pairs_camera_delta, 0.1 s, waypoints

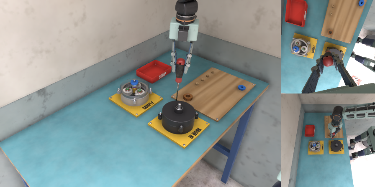R 152 -103 947, 0 80 60, 97 13 -18, 31. Base. Camera 1583, -1 -80 -60

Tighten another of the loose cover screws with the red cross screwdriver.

position x=+0 y=+2 z=+1 rotation rx=+0.3 ry=+13.3 rz=+10.5 grip=-31 | base forward=+0 left=+0 turn_left=+0.0
